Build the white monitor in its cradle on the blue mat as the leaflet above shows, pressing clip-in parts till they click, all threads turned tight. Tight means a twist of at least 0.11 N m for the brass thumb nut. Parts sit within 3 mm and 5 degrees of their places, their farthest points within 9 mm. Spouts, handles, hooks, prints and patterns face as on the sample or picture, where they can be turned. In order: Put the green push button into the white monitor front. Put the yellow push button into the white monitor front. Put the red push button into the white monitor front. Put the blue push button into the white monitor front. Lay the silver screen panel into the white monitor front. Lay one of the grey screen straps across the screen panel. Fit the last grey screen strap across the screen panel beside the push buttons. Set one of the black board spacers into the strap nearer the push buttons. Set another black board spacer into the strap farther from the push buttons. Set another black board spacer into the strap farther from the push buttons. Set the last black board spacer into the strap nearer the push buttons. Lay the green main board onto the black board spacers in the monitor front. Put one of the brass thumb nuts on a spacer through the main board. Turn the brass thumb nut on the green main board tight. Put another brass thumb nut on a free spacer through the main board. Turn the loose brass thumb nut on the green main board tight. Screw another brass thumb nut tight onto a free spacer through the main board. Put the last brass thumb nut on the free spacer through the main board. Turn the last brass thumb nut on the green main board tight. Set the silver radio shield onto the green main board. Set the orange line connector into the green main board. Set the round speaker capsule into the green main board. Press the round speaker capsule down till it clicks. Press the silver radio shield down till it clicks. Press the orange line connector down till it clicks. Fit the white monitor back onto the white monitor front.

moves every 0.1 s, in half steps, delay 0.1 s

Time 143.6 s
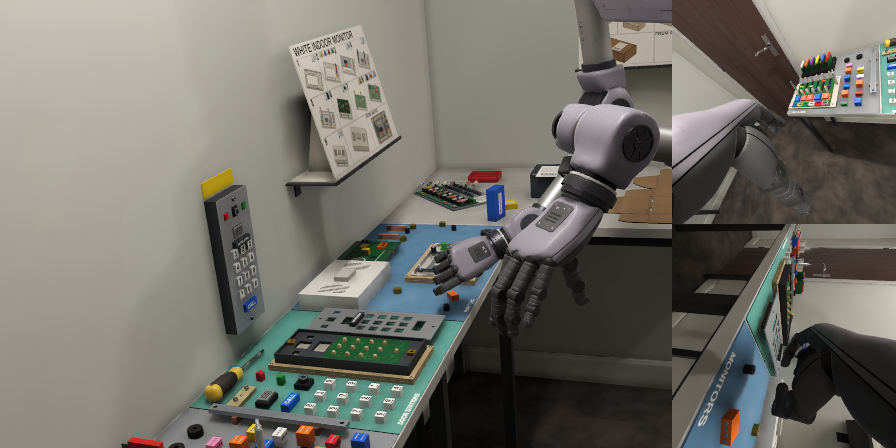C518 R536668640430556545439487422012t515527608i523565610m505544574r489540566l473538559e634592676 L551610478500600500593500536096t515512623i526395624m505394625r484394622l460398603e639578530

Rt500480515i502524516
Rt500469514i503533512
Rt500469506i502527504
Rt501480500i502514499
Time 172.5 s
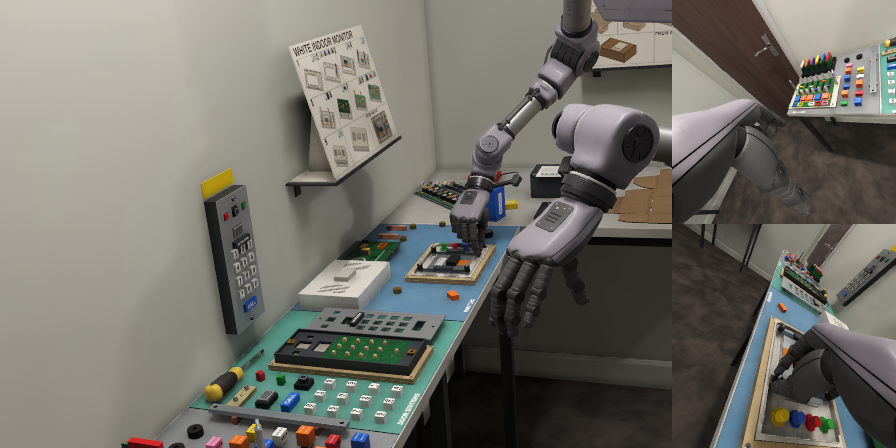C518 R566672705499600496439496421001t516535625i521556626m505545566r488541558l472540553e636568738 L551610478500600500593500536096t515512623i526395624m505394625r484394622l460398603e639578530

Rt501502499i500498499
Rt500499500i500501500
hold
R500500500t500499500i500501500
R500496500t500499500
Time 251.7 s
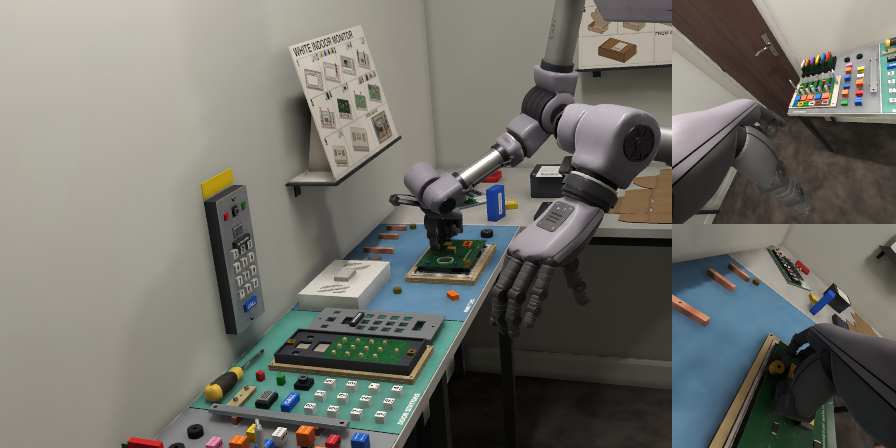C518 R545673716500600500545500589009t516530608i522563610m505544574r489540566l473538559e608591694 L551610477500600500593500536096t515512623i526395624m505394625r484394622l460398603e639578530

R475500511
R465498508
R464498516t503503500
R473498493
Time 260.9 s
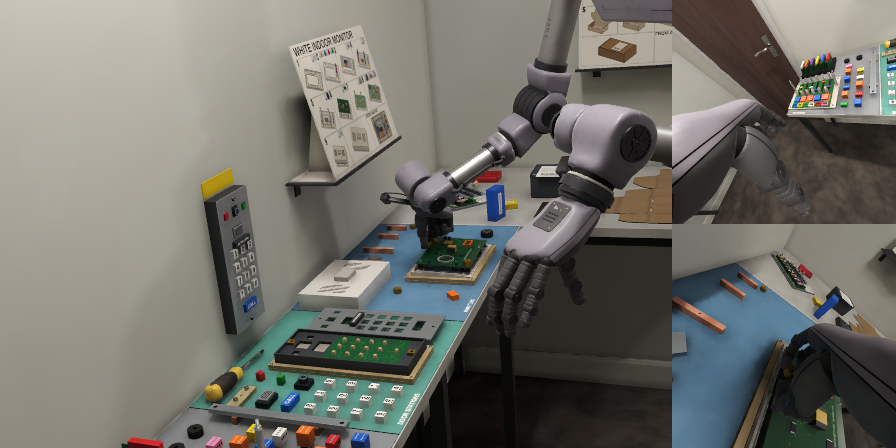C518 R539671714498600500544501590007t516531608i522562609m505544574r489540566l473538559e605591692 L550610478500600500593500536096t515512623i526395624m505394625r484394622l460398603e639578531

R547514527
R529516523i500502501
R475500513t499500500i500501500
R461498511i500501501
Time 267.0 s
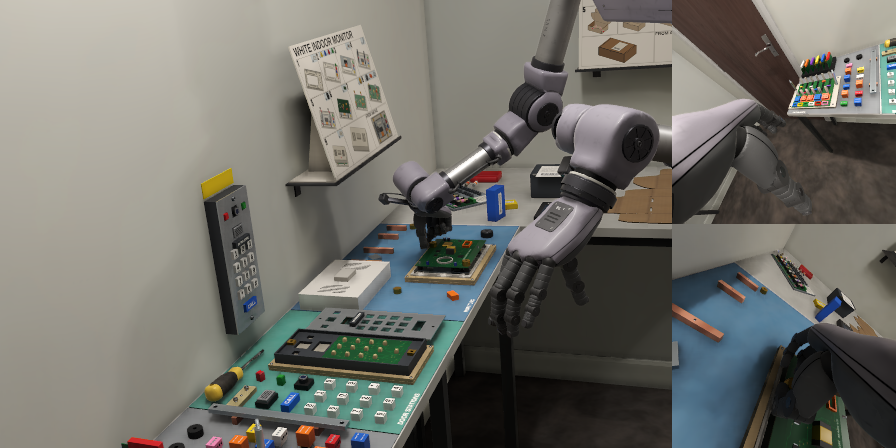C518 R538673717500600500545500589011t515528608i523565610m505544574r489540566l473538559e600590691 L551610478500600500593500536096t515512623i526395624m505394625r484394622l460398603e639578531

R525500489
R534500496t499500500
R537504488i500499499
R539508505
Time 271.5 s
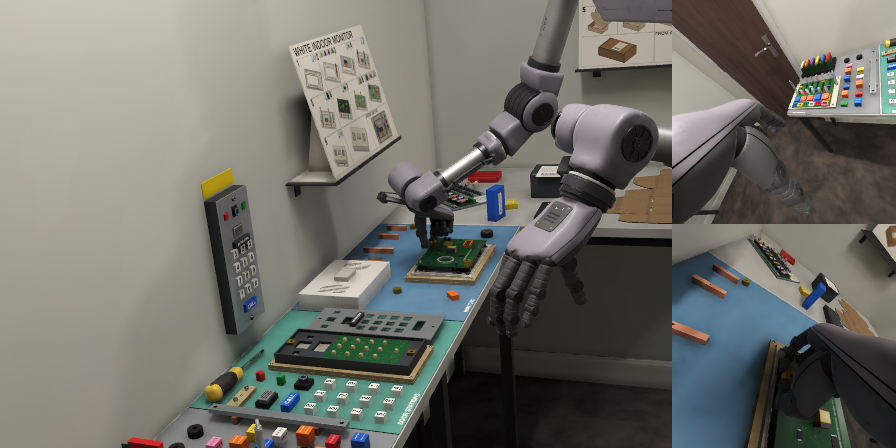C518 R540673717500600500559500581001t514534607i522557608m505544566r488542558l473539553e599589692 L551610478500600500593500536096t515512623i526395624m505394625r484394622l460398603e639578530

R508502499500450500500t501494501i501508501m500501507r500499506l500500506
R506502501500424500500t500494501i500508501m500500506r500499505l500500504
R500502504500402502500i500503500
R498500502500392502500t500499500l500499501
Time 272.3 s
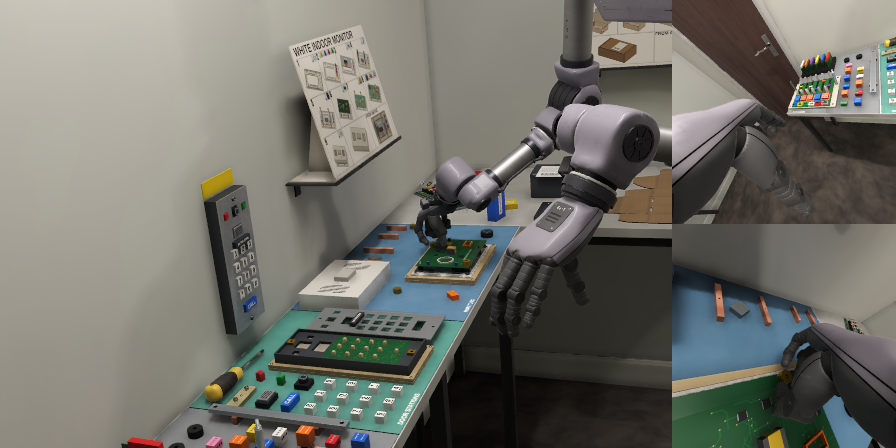C518 R541673717501600501448500586011t516528608i523565609m505543575r489540566l473538560e627589703 L551610478500600500593500536096t515512623i526395624m505394625r484394622l460398603e639578530

R500500500498484502500
hold
hold
Rt500501500i500499500
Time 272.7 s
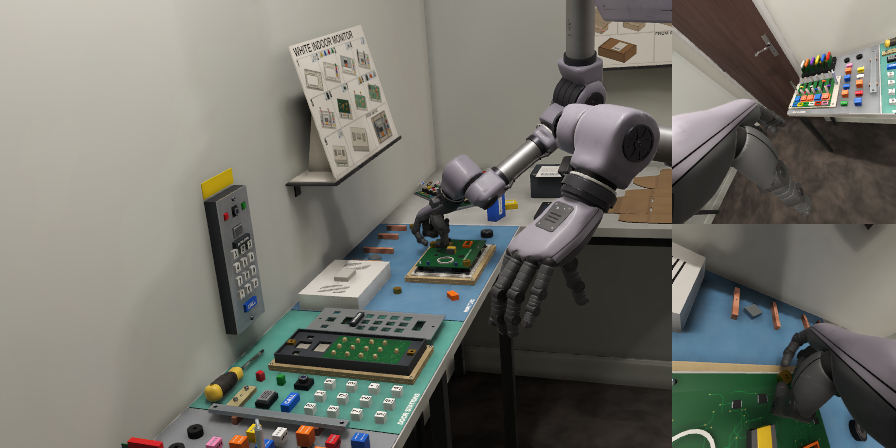C518 R541673717500600500442500582011t516528608i523565609m505543575r489540566l473538560e629589705 L551610478500600500593500536096t515512623i526395624m505394625r484394622l460398603e639578530

R500500500500502500500t500504500i500496500
Ri500496500
R498500500500506500500t500499500i500496500
R498500500500516500500i500496500
R500500500500528500500i500496501
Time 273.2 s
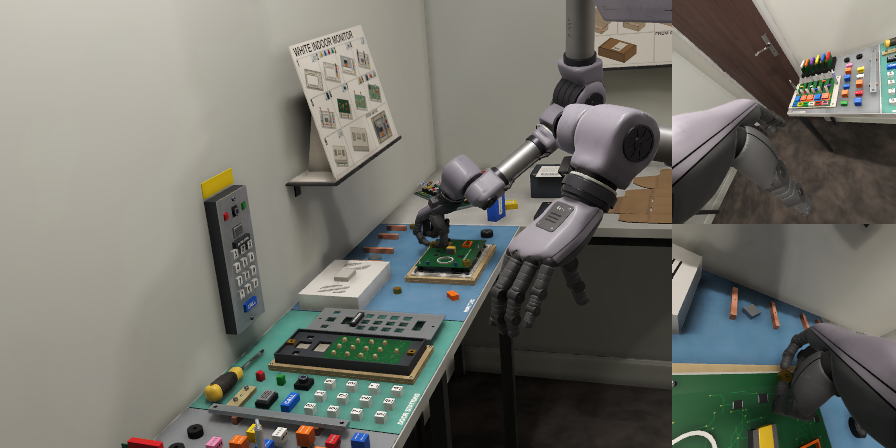C518 R541673717500600500447500585008t515529608i522560609m505543575r489540566l473538560e628589704 L551610478500600500593500536096t515512623i526395624m505394625r484394622l460398603e639578530

R502500498500544500500i500496500
R500500500500558500500i500495500
R500500498500566498500t500504499i500498498m500500499
R502500498500566498500t501511496i499493495m500500497r500500498l500500498
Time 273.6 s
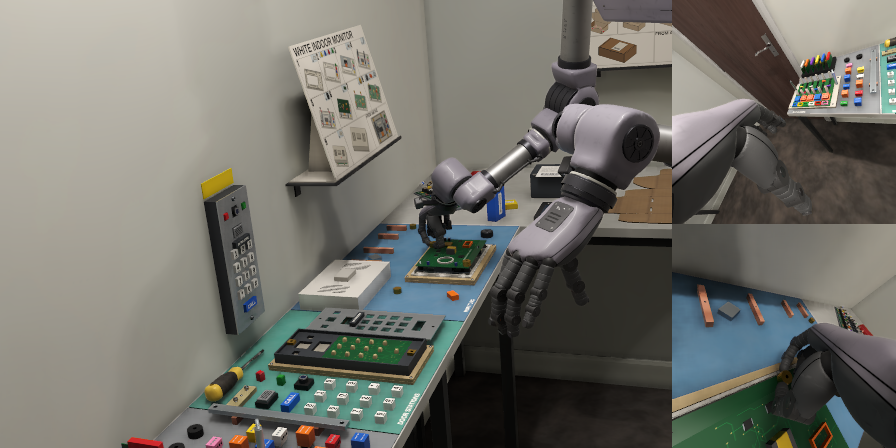C518 R541673717499600500484500599006t515528608i522556610m505543574r489540566l473538560e620591698 L551610478500600500593500536096t515512623i526395624m505394625r484394622l460398603e639578531

R502500498500564498500t502518493i499488491r500500497
R502500500502564498500i499486491m500500497l500500497
R504500500502566498500t503510496i499490494m500500497r500500497
R504500498500564498500t504508497i499491495m500500497r500500497l500500498
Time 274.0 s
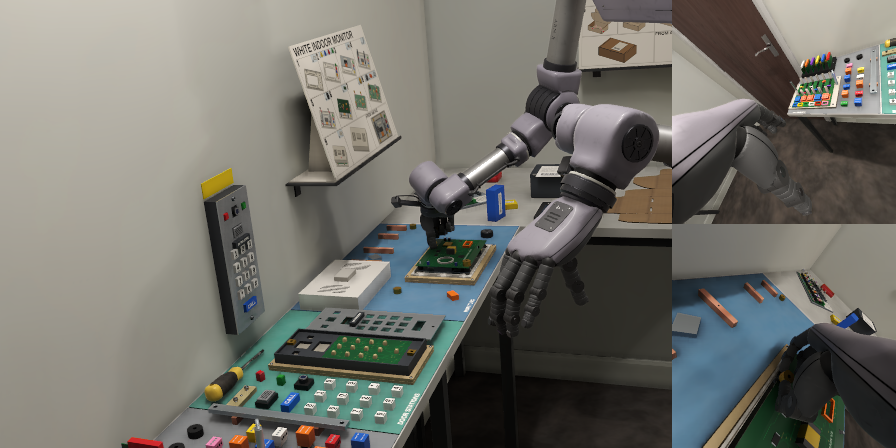C518 R541673717499600500532500595002t512532608i522556609m505543570r489540563l473538557e607591693 L551610478500600500593500536096t515512623i526395624m505394625r484394622l460398603e639578531

R506500497500554498500t505509496i499490494m500500497l500500498
R508500497500542498500t505511495i499488492m500500497r500500497l500500498
R508502497500524498500t503513494m500500497l500500498
Rt504515493i499487491m500500497r500501497l500501498
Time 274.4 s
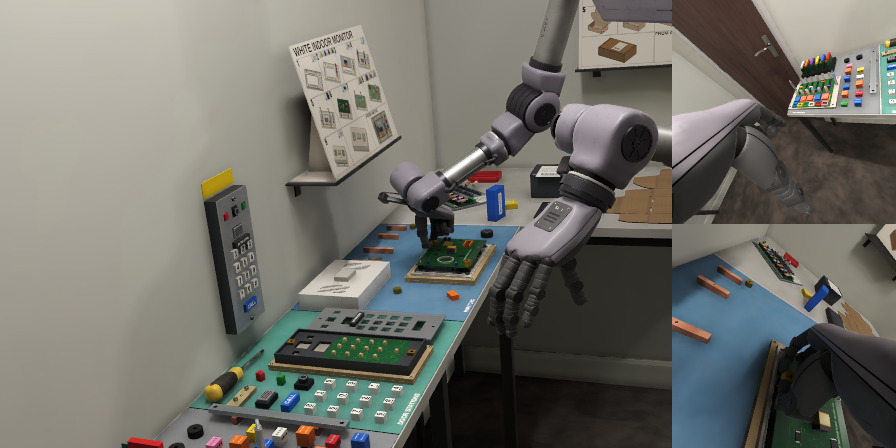C518 R540672717500600500560500580001t514533608i522555609m505544567r489540559l473538554e599589692 L551610478500600500593500536096t515512623i526395624m505394625r484394622l460398603e639578531

Rt504515492i499486490m500500497l500501498
R507504495498500500500t505518491i499483489m500501498r500501498l500501498
Rm500501498r500501499
hold
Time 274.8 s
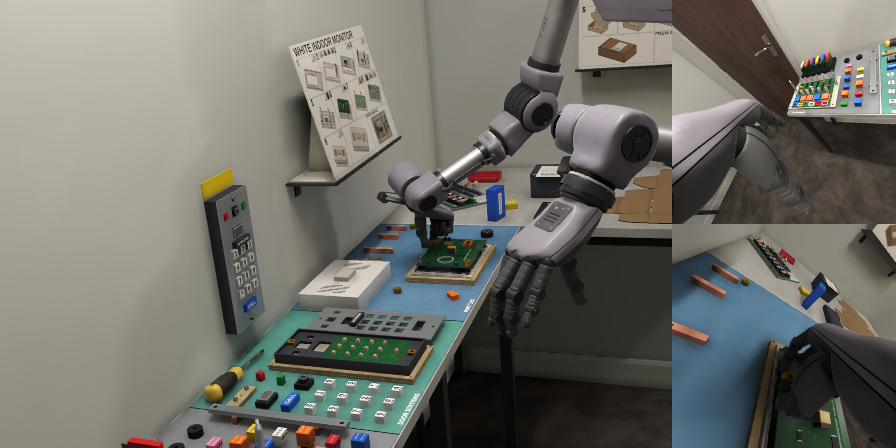C518 R540672717500600500561500580001t513533608i522555610m505545563r488542556l473539552e599589692 L551610478500600500593500536096t515512623i526395624m505394625r484394622l460398603e639578530

Rt505518491r500501499l500501499
R509504495500496500500t504513493i499489492m500500502r500500502l500500501
R509504495500492500500t503503498i500501497m500499507r500499505l500499505
R510504497500476498500t503495500i501509500m500498508r500497507
R510504497500458498500t502494500i501510500m500500506r500498507l500499505
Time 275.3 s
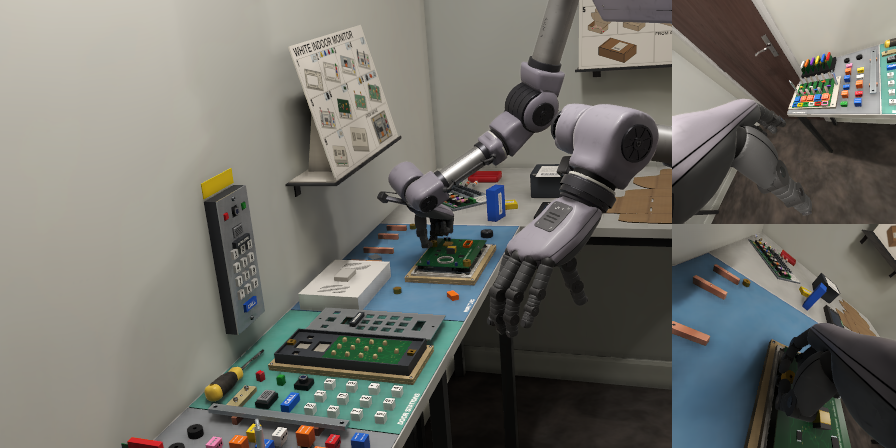C518 R540672716499600500557500582001t514534608i522556609m505544567r488541560l473538555e601590692 L551610478500600500593500536096t515512623i526395624m505394625r484394622l460398603e639578530

R508502501498434500500t501493501i501509501m500500505r500500505l500499504
R500500504498416502500t500497501i500503501
R498500502500408502500
R498500500500408502500t500501500i500499500
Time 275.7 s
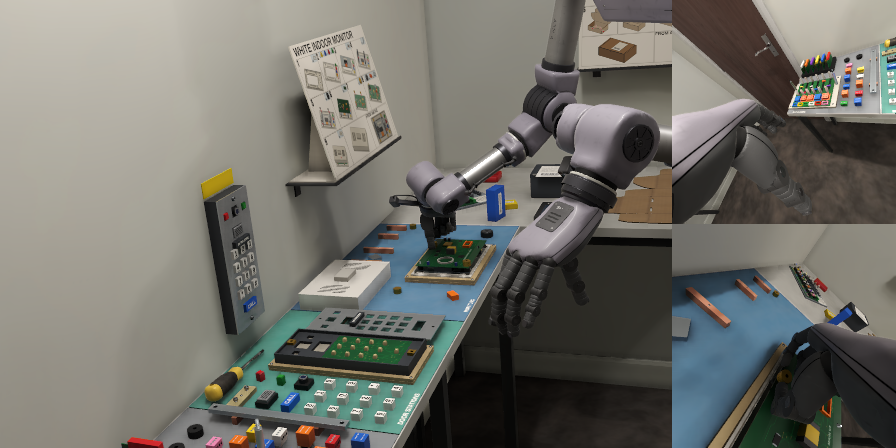C518 R541673717500600500511500599012t516527609i523566610m505543574r489540566l473537559e615591696 L551610478500600500593500536096t515512623i526395624m505394625r484394622l460398603e639578530

R500500500500420502500
R498500502500438502500
R498500500500464502500
hold
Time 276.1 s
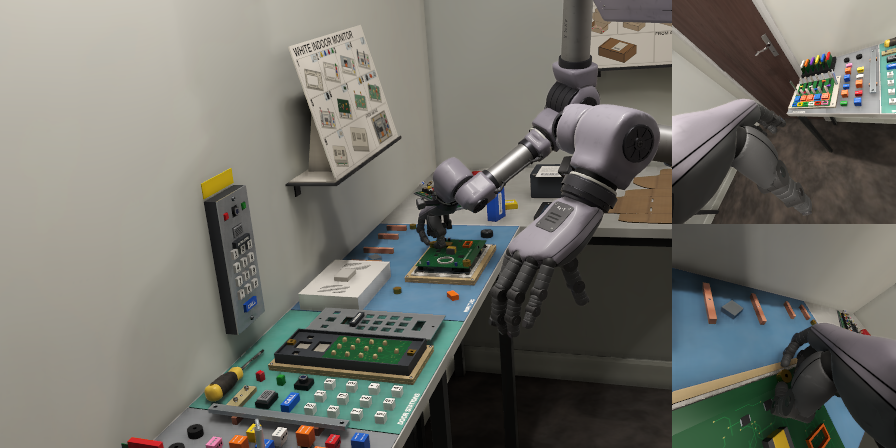C518 R541673717500600500460500592011t516528608i523565610m505543574r489540566l473537559e625590701 L551610478500600500593500536096t515512623i526395624m505394625r484394622l460398603e639578530

hold
Rt500501500i500498500
Rt500504500i500495500
R500500500498502500500
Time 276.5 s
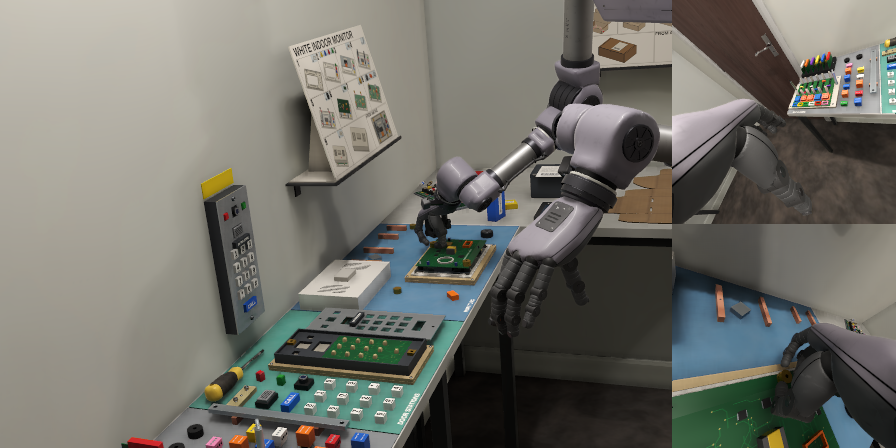C518 R541673717500600500458500591010t516529608i522564610m505543574r489540566l473537559e626590702 L551610478500600500593500536096t515512623i526395624m505394625r484394622l460398603e639578530

R500500500500506500500t500499500i500495500
R500500502500516500500i500495500
R500500500500530500500i500495500
R500500498500548500500i500495500
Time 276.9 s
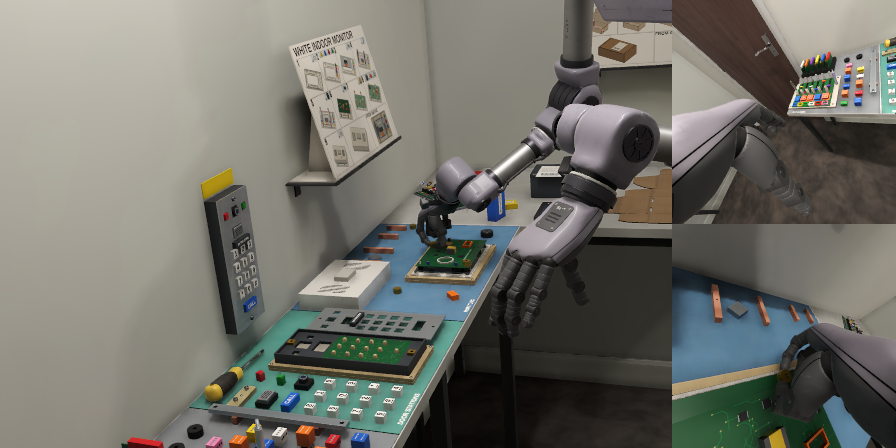C518 R541673717500600500466500594007t516528609i522558610m505543574r489540566l473537559e623591700 L551610478500600500593500536096t515512623i526395624m505394625r484394622l460398603e639578530

R500500498500562498500t500505498i500497498
R500500496500570498500t501512496i499492494m500500498r500500498l500501498
R502500496500570498500t502518492i499486489m500500497r500500497l500500497
R502500498500570498500t502513495i499488492m500500497r500500497
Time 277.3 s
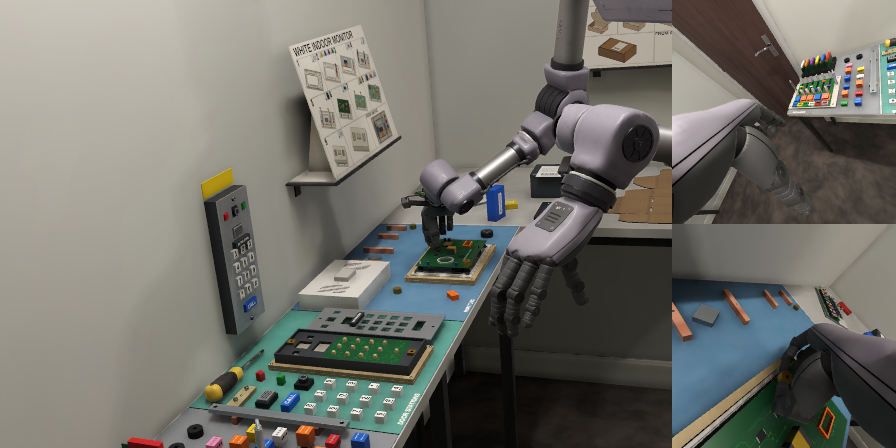C518 R541673717499600500511500599004t515531608i522557610m505543573r489540565l473538558e612591695 L551610478500600500593500536096t515512623i526395624m505394625r484394622l460398603e639578531

R504500498500566498500t504513494i499486491m500500497r500500497l500500498
R506500497500558498500t506514494i499485490m500500497r500500497l500500498
R505500495500544498500t506516493i499484489m500500497r500500497l500500498
R507502495500524498500t504516492i499485489m500500497r500500497l500500498
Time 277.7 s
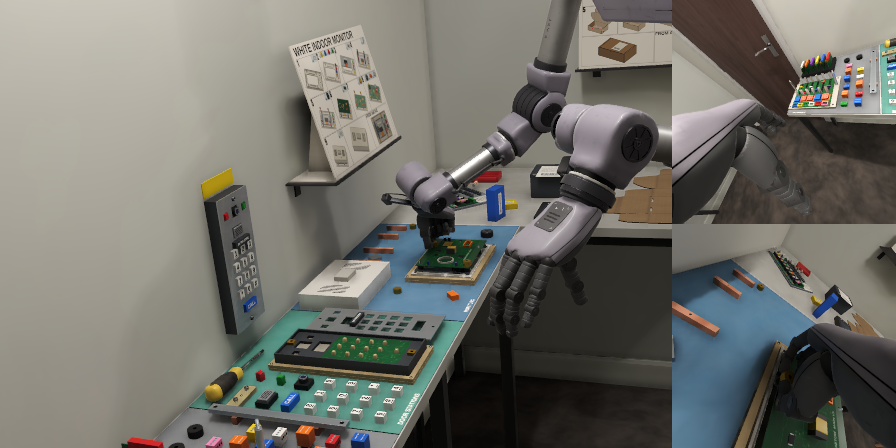C518 R540673717500600500554500584002t513532608i522556610m505543569r489541561l473537555e600590692 L551610478500600500593500536096t515512623i526395624m505394625r484394622l460398603e639578531

Rt505518491i499482488m500500497r500501497l500501498
R507504495500502500500t505518491m500500497l500501498
hold
Rm500501498r500501498l500501498
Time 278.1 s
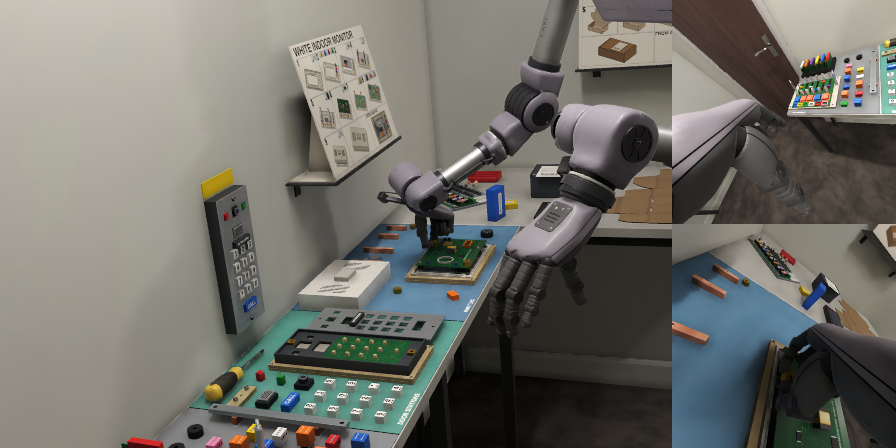C518 R540672717499600501560500580001t512533608i522554610m505543565r488541558l473538553e599589692 L551610478500600500593500536096t515512623i526395624m505394625r484394622l460398603e639578530

hold
R511504495498496498500t505513494i499492493m500500501r500500501l500500501
R512504497498492498500t504503498i500503498m500500506r500499505l500499505
R512506497500478498500t504495500i501512501r500499505
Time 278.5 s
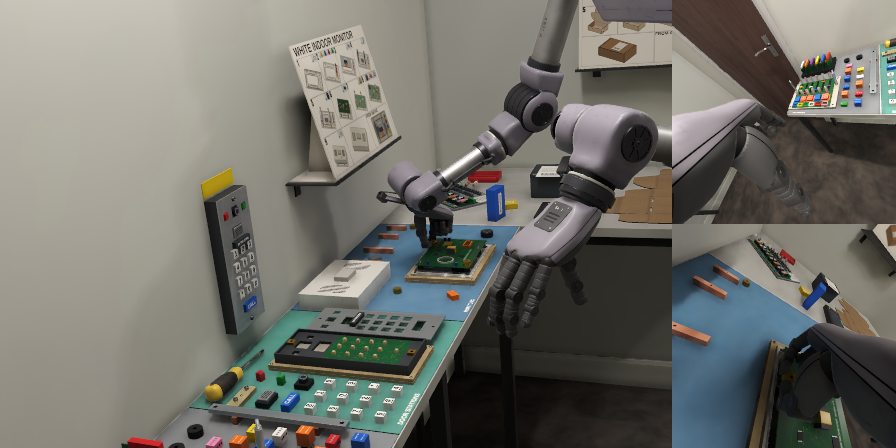C518 R540672717499600500559500581000t512534608i521552608m505544565r488542557l473539552e599589692 L551610478500600500593500536096t515512623i526395624m505394625r484394622l460398603e639578530

R512506499500458500500t504494501i501513502m500500506r500499506l500499505
R510504501500434500500t502493501i501512502m500500506r500499505l500500504
R502500504500414502500i500504500r500499504l500500503
R500500502500408502500i500499500
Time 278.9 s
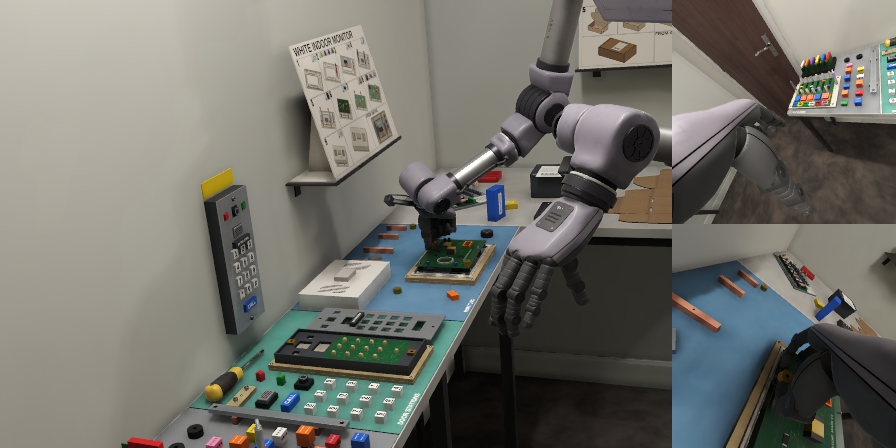C518 R541673717500600500527500596012t516528609i523566610m505544573r489540564l473538559e611591694 L551610478500600500593500536096t515512623i526395624m505394625r484394622l460398603e639578530

R500500502500408502500t499500500i500498500r500500501
R498500500500418502500t499501500
R498500500500438502500
R500500500500464500500t500501500
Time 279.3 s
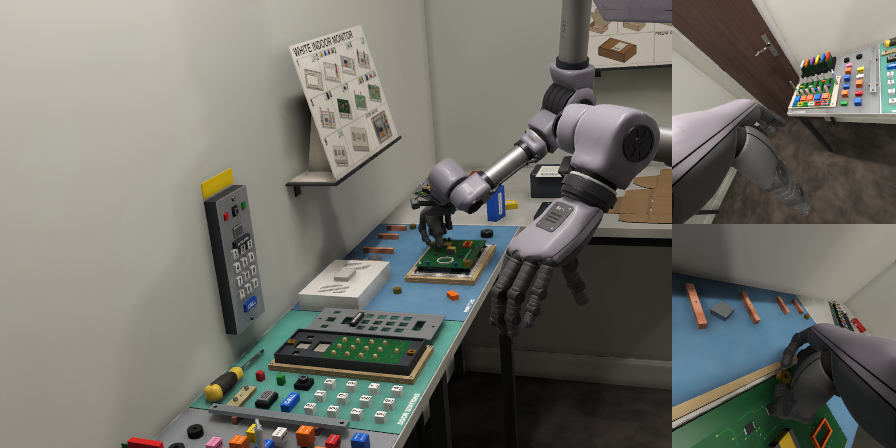C518 R541673717500600500467500594012t516527608i523565610m505544574r489540566l473538560e624590701 L551610478500600500593500536096t515512623i526395624m505394625r484394622l460398603e639578530

R500500500500486500500t500501500
hold
R500498500
hold
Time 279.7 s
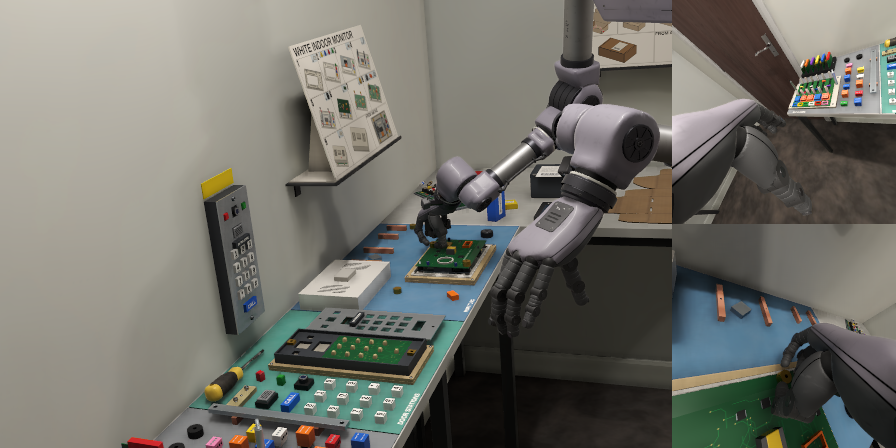C518 R541673717500600500457500590011t515528608i523565610m505544574r489540566l473538560e626590702 L551610478500600500593500536096t515512623i526395624m505394625r484394622l460398603e639578530

hold
Rt500501500i500498500
R500502500500502500500t500504500i500495500
hold
R500500500500506500500t500499500i500495500
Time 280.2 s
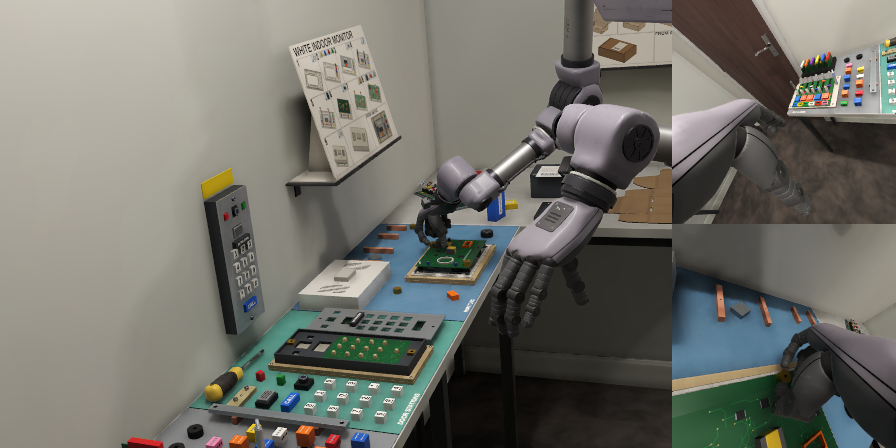C518 R541673717500600500458500591008t515530608i522562610m505544574r489540566l473538560e626590702 L551610478500600500593500536096t515512623i526395624m505394625r484394622l460398603e639578530

R500500500500516500500i499495500
R500500500500530500500i499495500
R500500498500548500500t501503499i500497498
R502500498500562500500t501511496i499493495m500500497r500500498l500500498
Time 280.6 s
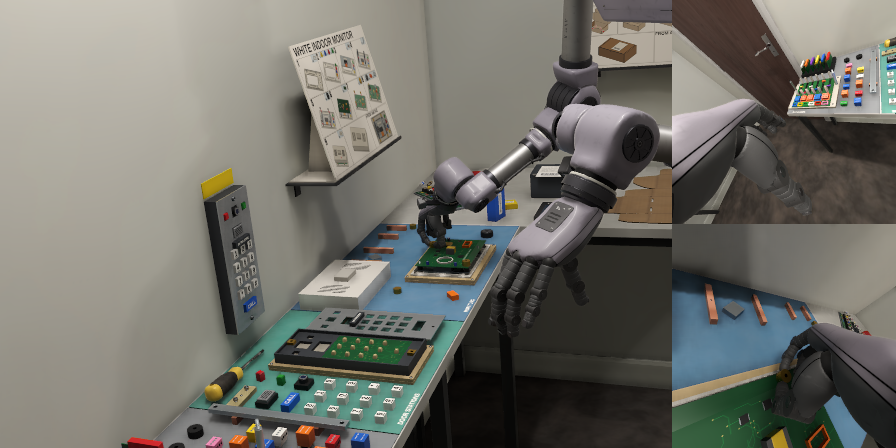C518 R541673717500600500473500596007t515528609i522557610m505544574r489540566l473538560e621591699 L551610478500600500593500536096t515512623i526395624m505394625r484394622l460398603e639578531

R500500496500570500500t502515494i499490492r500500497
R500500498500570498500t502515493i499487491m500500497l500500497
R502500498500570498500t503512495i499488493m500500497r500500497
R504498498500568498500t504507497i500492495m500500497r500500497l500500498
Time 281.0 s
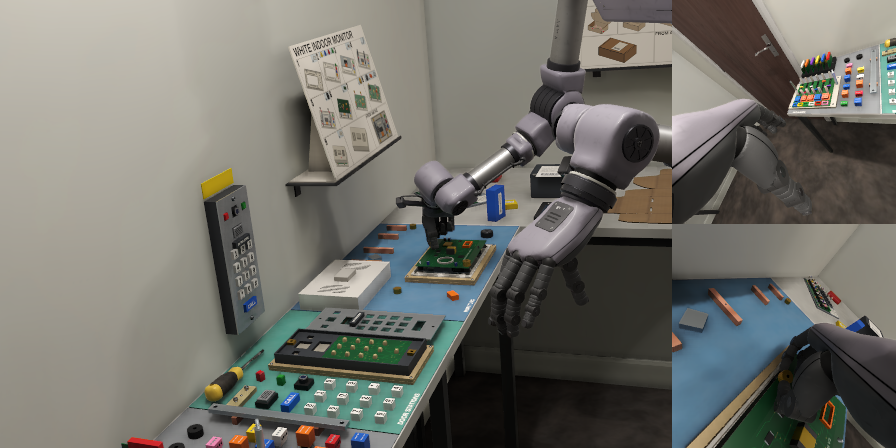C518 R541673716499600500523500597004t513532608i522557609m505544571r489540563l473538557e609591694 L551610478500600500593500536096t515512623i526395624m505394625r484394622l460398603e639578531

R504500498500560498500m500500497l500500498
R506502497500544498500t504508497i499491494m500500497r500500497l500500498
R506502497500524498500t503510496i499490493m500500497l500500498
Rt503512495i499488492m500500497r500501497l500501498
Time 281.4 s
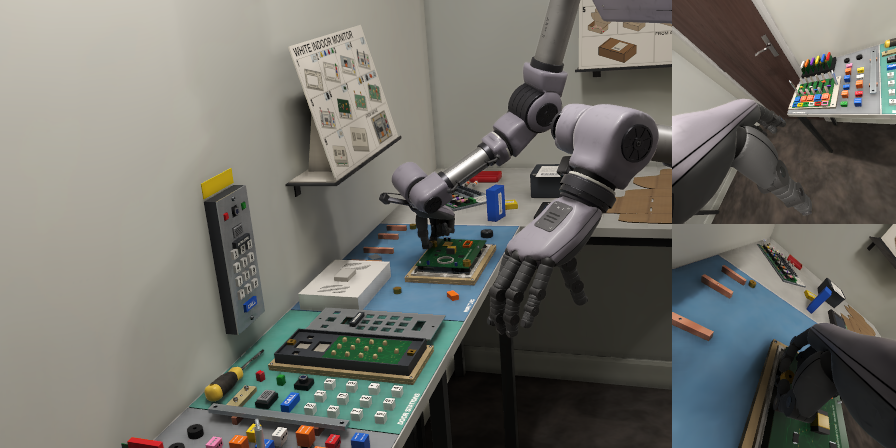C518 R541673717500600500559500581003t514532607i522556609m505544567r489540559l473538554e599589692 L551610478500600500593500536096t515512623i526395624m505394625r484394622l460398603e639578531

R508502497t504513494i499487491m500500497l500501498
Rt504515493i499485490r500501498l500501498
Rt503511495i499489493
Rt501504499i500496498m500500501r500500501l500500501
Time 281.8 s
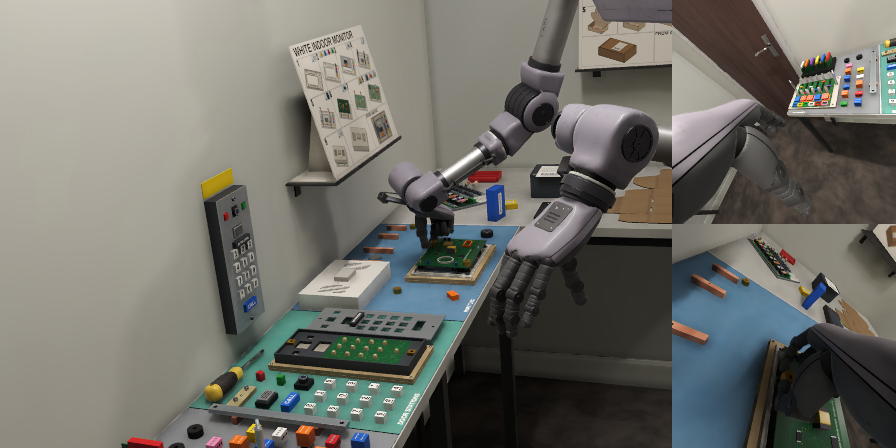C518 R540673717500600500560500580003t514532608i522556609m505544564r488541556l473539552e599589692 L551610478500600500593500536096t515512623i526395624m505394625r484394622l460398603e639578530

R508504497500492500500t500499500i500501500
R508504497500476500500
R508502497498458500500t500498500i500502500
R506502499498436500500
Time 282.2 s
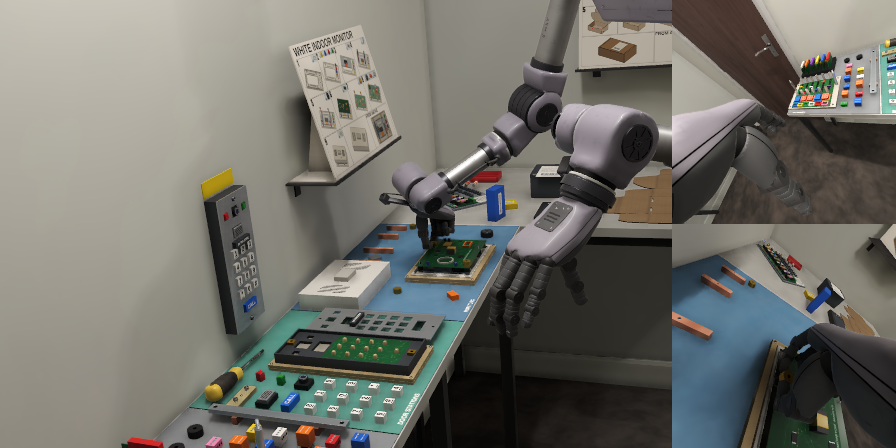C518 R541673716500600500547500588006t514531608i522558610m505544565r488541558l473539553e603590693 L551610478500600500593500536096t515512623i526395624m505394625r484394622l460398603e639578530

R502502502500416500500t500497500i500503500
R500502502500406502500t500495500i500507500m500500503r500499502l500499502
R500500502500406502500t501495500m500500506r500499505l500499504
R500498504500420502500t501498500m500500506r500499506l500499504
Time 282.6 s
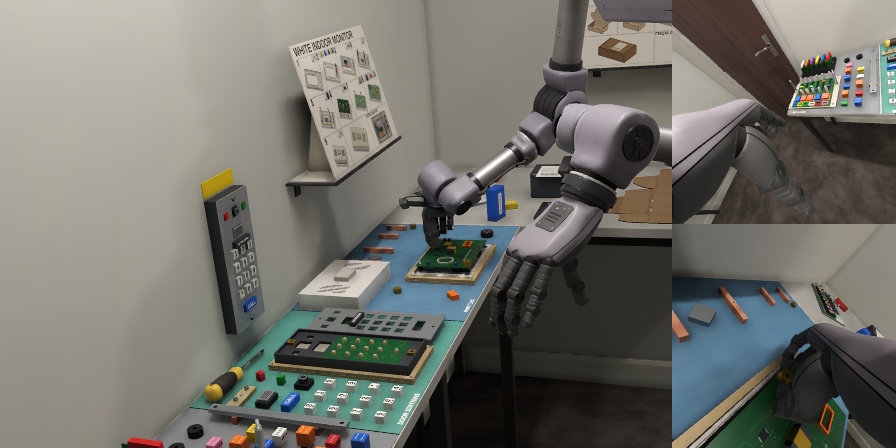C518 R541673717501600500487500599013t514526608i522564609m505544568r489540560l473538555e619591697 L551610478500600500593500536096t515512623i526395624m505394625r484394622l460398603e639578530

R498498502500436502500t501501500m500500505r500500505l500500504
R498498500500462502500t501503500m500500504r500500503
Ri500499500r500500502
hold
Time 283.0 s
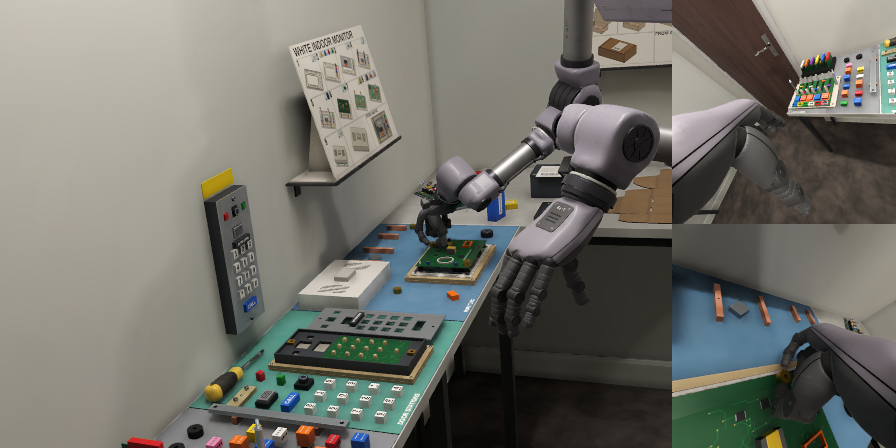C518 R541673717500600500457500590012t516528608i523565610m505544574r489540565l473538559e626590702 L551610478500600500593500536096t515512623i526395624m505394625r484394622l460398603e639578530

hold
Ri500498500
R500500500500502500500t500504500i500495500
hold
R500500500500506500500t500499500i500495500
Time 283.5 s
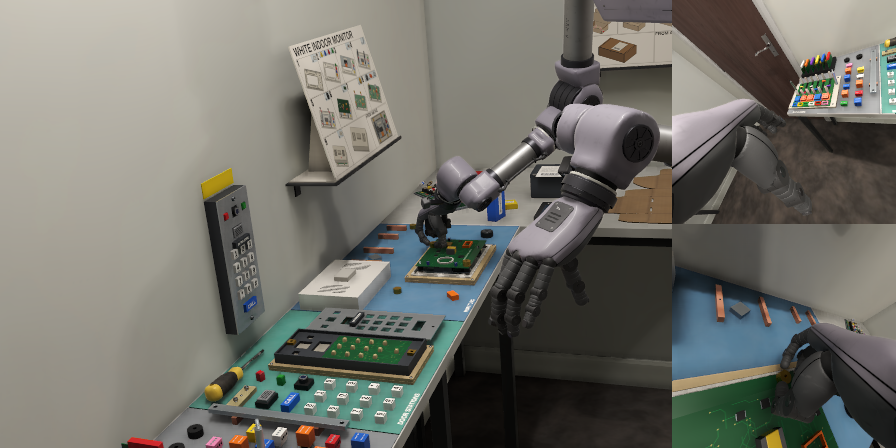C518 R541673717500600500458500591007t516530608i522561610m505544574r489540566l473538559e626590702 L551610478500600500593500536096t515512623i526395624m505394625r484394622l460398603e639578530

R500500500500516500500i500495500
R500500500500530500500i500495500
R500500498500548500500t500503499i500497498
R502500498500562500500t501511497i500493495m500500497r500500498l500500498
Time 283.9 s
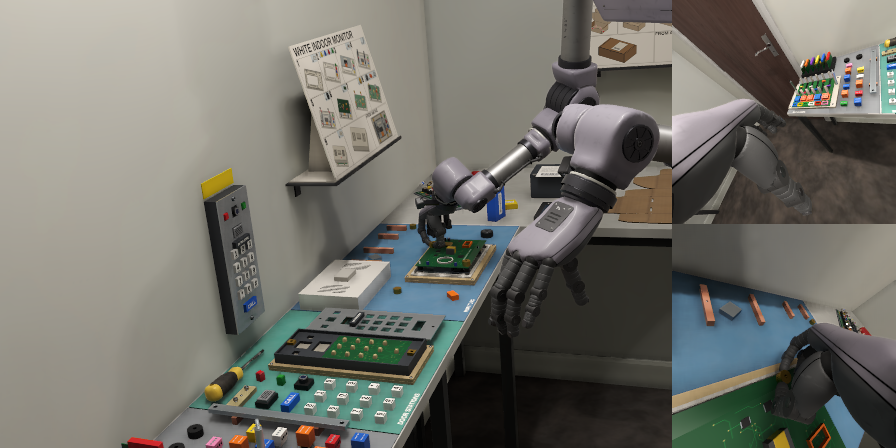C518 R541673717500600500479500598007t515528608i522556610m505544574r489540566l473538559e621591699 L551610478500600500593500536096t515512623i526395624m505394625r484394622l460398603e639578531

R500500496500570500500t502515494i499490492r500500497
R500500498500570498500t503515494i499487491m500500497l500500498
R502500498500570498500t503512495i499488492m500500497r500500497l500500498
R504500498500568498500t504507497i500492495m500500497r500500497l500500498
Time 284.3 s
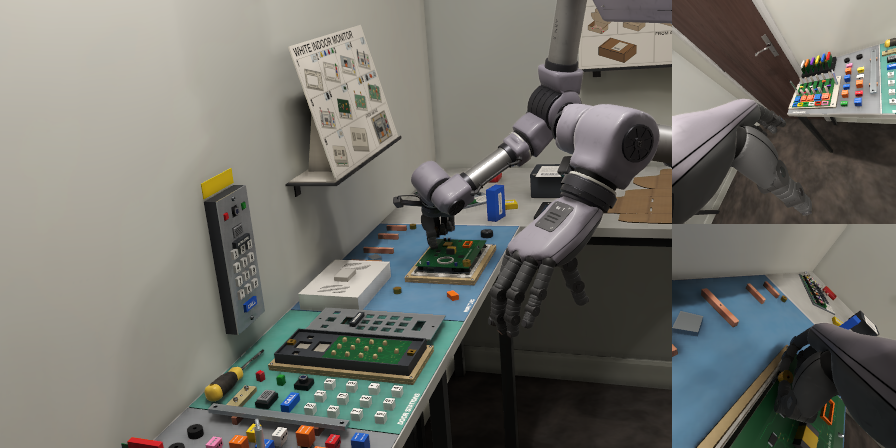C518 R541673717499600500530500595004t513532608i522557609m505544570r489540563l473538557e608591694 L551610478500600500593500536096t515512623i526395624m505394625r484394622l460398603e639578531

R504500498500556498500t504507497m500500497l500500498
R505500495500546498500t504509497i499490494m500500497r500500497l500500498
R507502495500526498500t503510496i499489493m500500497l500501498
Rt503512494i499487491m500500497r500501497l500501498
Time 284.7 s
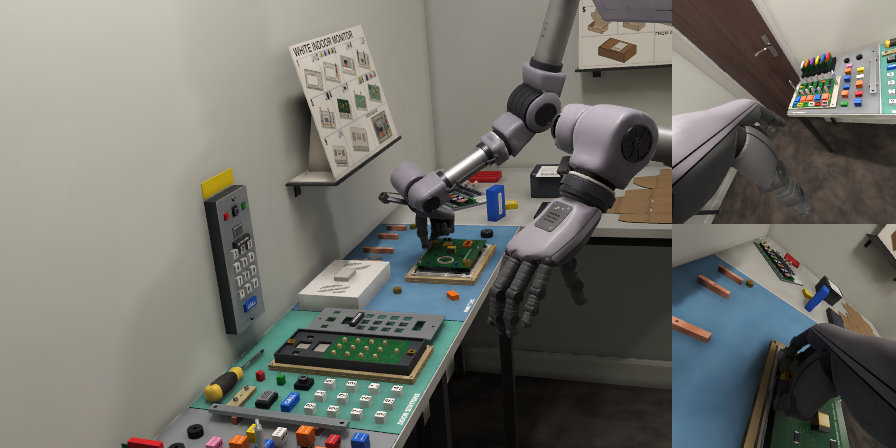C518 R540672717500600500560500580003t514532608i522556609m505544566r489540559l473538554e599589692 L551610478500600500593500536096t515512623i526395624m505394625r484394622l460398603e639578531

Rt504514493i499486490m500500497l500501498
Ri499485490l500501498
Rt503511495i499489493m500501499r500501499
Rt501504499i500496498m500500501r500500501l500500501
R507504495498492500500t500499500i500501500
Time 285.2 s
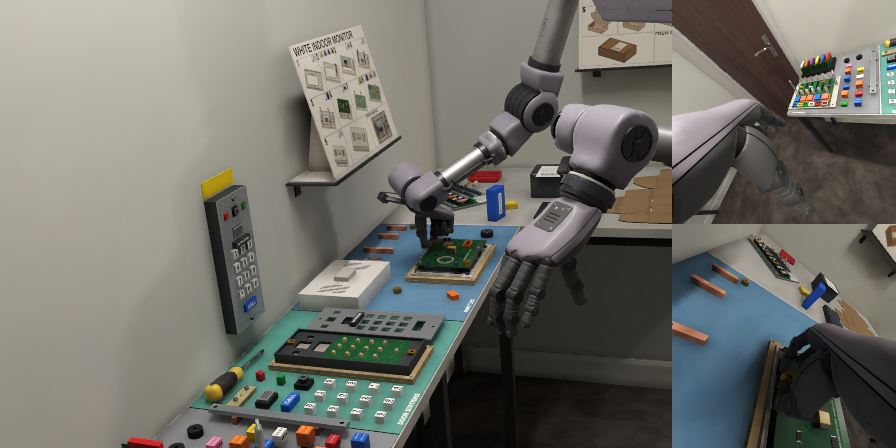C518 R540672717500600500560500580003t514533608i522556609m505545563r488541557l472540552e599589692 L551610478500600500593500536096t515512623i526395624m505394625r484394622l460398603e639578530

R508504497498476500500r500499501
R508504497500458500500t500498500i500501500
R506502499500434500500i500501500
R506502501500414500500t499497500i500503500
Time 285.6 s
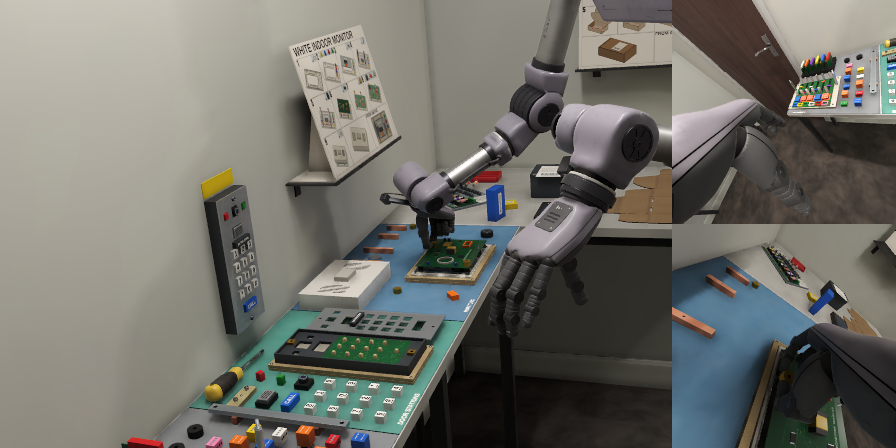C518 R541673716500600500542500591005t514531608i522558610m505544565r488541558l472539553e607591693 L551610478500600500593500536096t515512623i526395624m505394625r484394622l460398603e639578530

R504502502500406502500t500495500i501508500m500500503r500500502l500499502
R500500502500408502500t501495501m500500506r500499505l500499504
R498498502500420502500t502497500m500500506r500499506l500499504
R498498502500436502500t501500500i500501500m500500506r500500505l500499504
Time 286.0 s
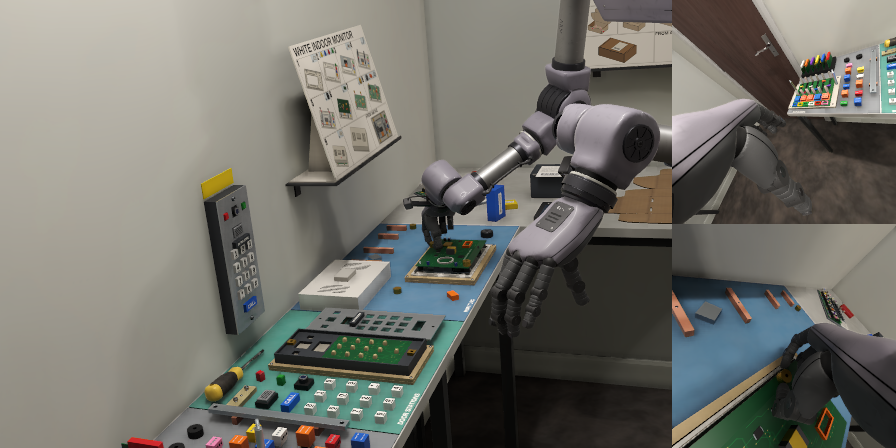C518 R541673717500600500479500598014t515526608i523565610m505544569r489540561l473538556e622591699 L551610478500600500593500536096t515512623i526395624m505394625r484394622l460398603e639578530

R498498500500462502500
Rt500502500i500499500r500500502
R498500498t500502500m500500501l500500501
Rr500500501
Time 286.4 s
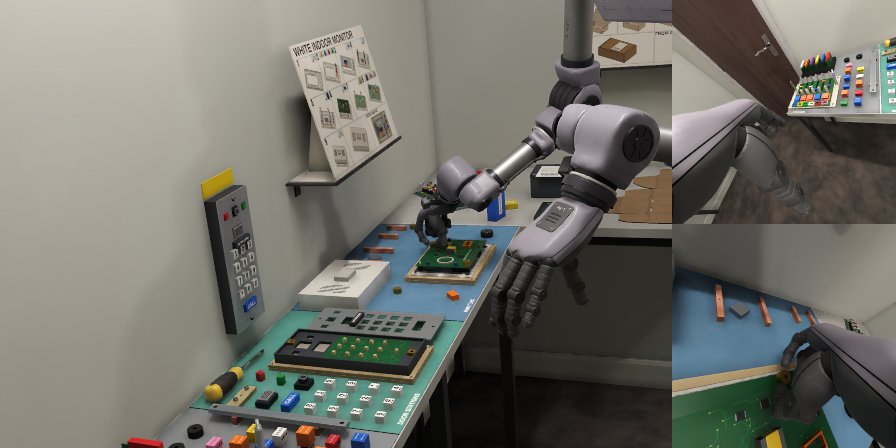C518 R541673717500600500458500591013t515527608i523565610m505544573r489540565l473538559e626590702 L551610478500600500593500536096t515512623i526395624m505394625r484394622l460398603e639578530

Ri500498500
Rt500504500i499495500
hold
R500500500500502500500t500499500i499495500
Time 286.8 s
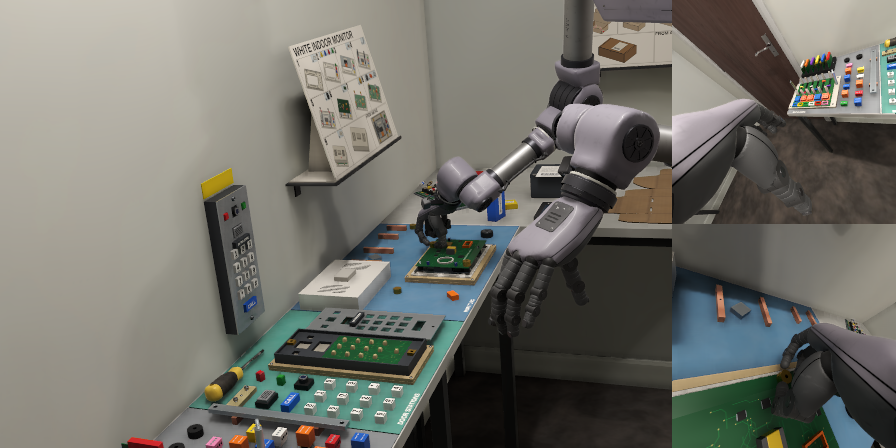C518 R541673717500600500458500591008t515530608i522561610m505544574r489540566l473538559e626590702 L551610478500600500593500536096t515512623i526395624m505394625r484394622l460398603e639578530

R500500502500506500500i499495500
R500498500500518500500i499495500
R500498498500530500500t500501500i500499499
R500500496500548498500t501508498i500495496m500500499r500500499l500500499
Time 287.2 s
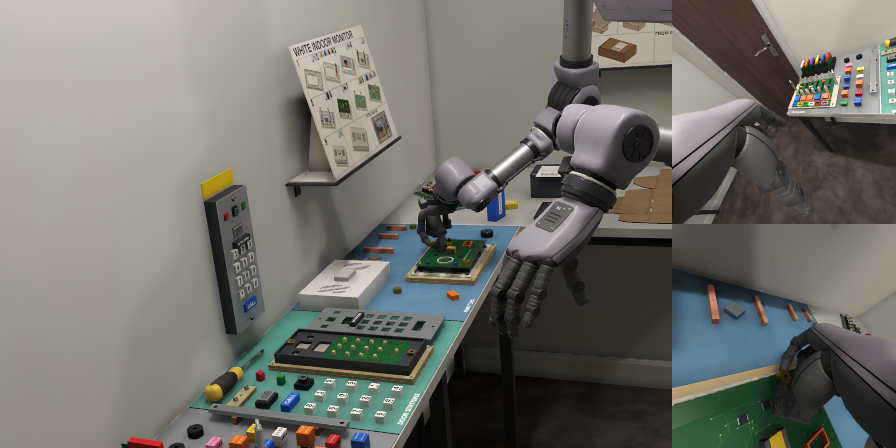C518 R541673717499600500469500595007t515528608i522557610m505544574r489540566l473538559e624591700 L551610478500600500593500536096t515512623i526395624m505394625r484394622l460398603e639578531

R502502498500562498500t501513495i499490493m500500497r500500497l500500497
R500500498500568500500t502514495i499488493
R502500498500570500500t503514494i499487492m500500497r500500497
R502500498500570498500t503509496i499491494m500500497r500500497l500500498
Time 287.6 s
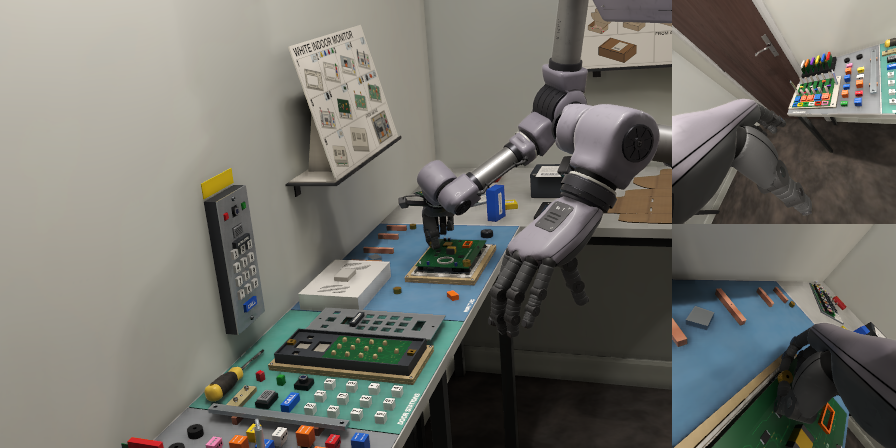C518 R541673717499600500516500599004t513531608i522557609m505544571r489540563l473538557e612591695 L551610478500600500593500536096t515512623i526395624m505394625r484394622l460398603e639578531

R504500498500570498500t504507497i500492495m500500497l500500498
R506500497500558498500t504508496i499491494m500500497r500500497l500500498
R506500497500546498500t504510496i499489493m500500497l500501498
R507502495500524498500t503511495i499488492m500500497r500501497l500501498
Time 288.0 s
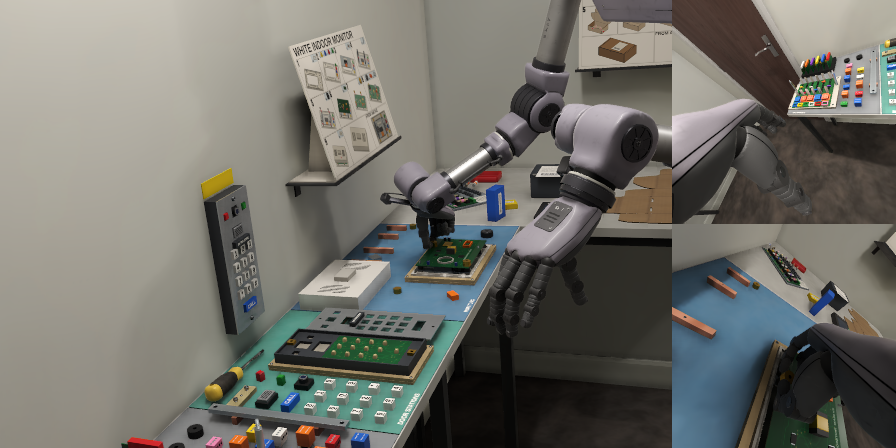C518 R541673717499600500557500582003t514532607i522556609m505544567r489540559l473538554e600590692 L551610478500600500593500536096t515512623i526395624m505394625r484394622l460398603e639578531

Rt504513494i499487491m500500497l500501498
Rt505515493i499485490m500500497r500501498l500501498
Rm500501498r500501498
R507504495t504513494i499486492r500501499
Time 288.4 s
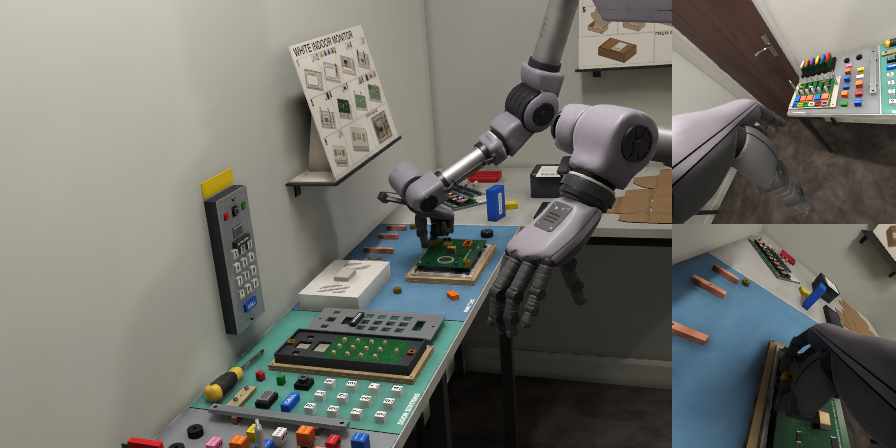C518 R540672717500600501560500580003t514532608i522556609m505544563r488542556l472539552e599589692 L551610478500600500593500536096t515512623i526395624m505394625r484394622l460398603e639578530

Rt501505498i499495497m500500501r500500501
R507504495498494500500t500500499i500501500l500499501
R507504495498478500500t500499500r500499501
R508504497500458500500t500498500i500502500
R508502499500434500500
